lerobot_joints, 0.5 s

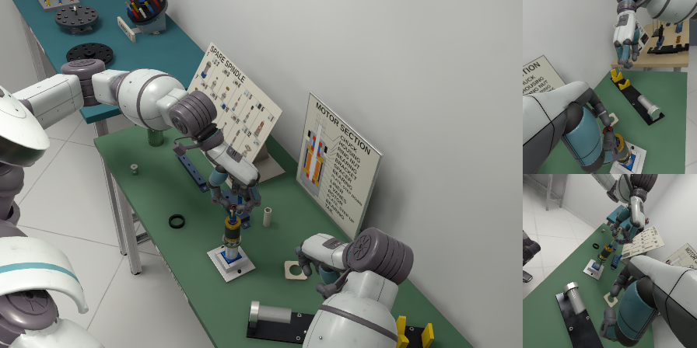R joints 75 55 -27 107 101 -93 -46, 639 -286 218, 0 1 -100, 4 100 1, 12, tips 24 35 133, 26 81 135, 9 55 93. L joints 98 43 -64 126 70 -69 38, 593 -23 220, -14 -17 -97, -72 70 -2, 6, tips 24 -38 133, 27 -74 136, 9 -55 79. Torso joints 390. Base. Camera 162 -707 1143, 42 57 -70, 84 -54 7
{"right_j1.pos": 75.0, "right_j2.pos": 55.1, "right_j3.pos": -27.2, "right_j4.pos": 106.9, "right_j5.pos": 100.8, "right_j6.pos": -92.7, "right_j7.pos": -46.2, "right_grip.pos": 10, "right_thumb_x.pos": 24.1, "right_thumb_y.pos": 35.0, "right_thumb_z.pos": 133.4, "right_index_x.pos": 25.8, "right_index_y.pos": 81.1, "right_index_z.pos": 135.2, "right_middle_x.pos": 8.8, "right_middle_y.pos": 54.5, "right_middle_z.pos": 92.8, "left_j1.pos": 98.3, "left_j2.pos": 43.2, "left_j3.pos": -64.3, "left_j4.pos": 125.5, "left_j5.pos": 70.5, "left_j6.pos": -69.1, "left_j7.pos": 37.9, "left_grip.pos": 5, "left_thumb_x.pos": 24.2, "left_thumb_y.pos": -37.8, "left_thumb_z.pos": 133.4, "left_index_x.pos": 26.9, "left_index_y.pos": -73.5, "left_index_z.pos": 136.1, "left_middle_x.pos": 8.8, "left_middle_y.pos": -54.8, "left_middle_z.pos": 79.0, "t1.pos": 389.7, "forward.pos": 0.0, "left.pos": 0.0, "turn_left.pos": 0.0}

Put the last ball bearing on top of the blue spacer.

{"right_j1.pos": 75.0, "right_j2.pos": 55.1, "right_j3.pos": -27.2, "right_j4.pos": 106.9, "right_j5.pos": 100.8, "right_j6.pos": -92.7, "right_j7.pos": -46.2, "right_grip.pos": 11, "right_thumb_x.pos": 24.0, "right_thumb_y.pos": 34.4, "right_thumb_z.pos": 132.7, "right_index_x.pos": 25.7, "right_index_y.pos": 80.9, "right_index_z.pos": 135.2, "right_middle_x.pos": 8.8, "right_middle_y.pos": 54.8, "right_middle_z.pos": 92.3, "left_j1.pos": 97.2, "left_j2.pos": 43.3, "left_j3.pos": -64.8, "left_j4.pos": 125.5, "left_j5.pos": 69.4, "left_j6.pos": -68.4, "left_j7.pos": 37.6, "left_grip.pos": 0, "left_thumb_x.pos": 24.7, "left_thumb_y.pos": -43.5, "left_thumb_z.pos": 131.2, "left_index_x.pos": 27.8, "left_index_y.pos": -67.8, "left_index_z.pos": 133.5, "left_middle_x.pos": 8.7, "left_middle_y.pos": -54.8, "left_middle_z.pos": 78.9, "t1.pos": 389.7, "forward.pos": 0.0, "left.pos": 0.2, "turn_left.pos": 0.0}
